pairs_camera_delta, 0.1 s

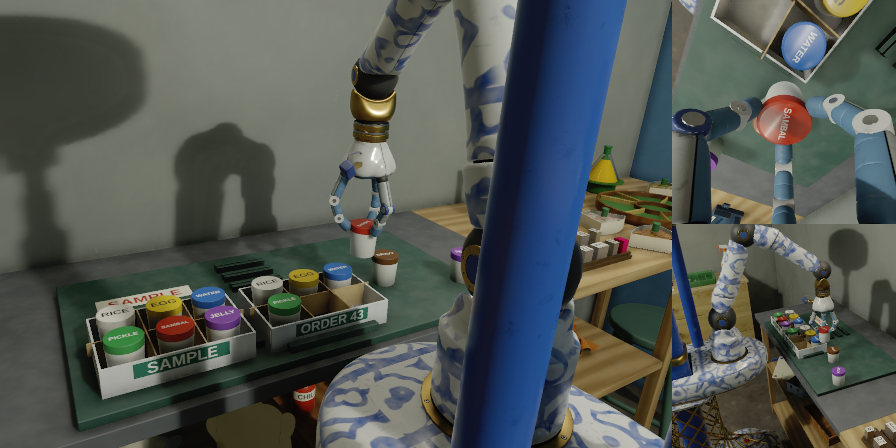R 50 -2 916, -5 94 34, -57 -31 76, 45, tips 0 -30 147, 27 15 147, -27 15 146. Base. Camera 453, 4 -94 -34

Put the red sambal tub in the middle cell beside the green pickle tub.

position x=-28 y=+16 z=-47 rotation rx=-0.9 ry=+9.0 rz=+3.1 grip=-15 thumb thumb_x=+0 thumb_y=+5 thumb_z=-1 index index_x=-6 index_y=-3 index_z=-2 middle middle_x=+6 middle_y=-4 middle_z=-2
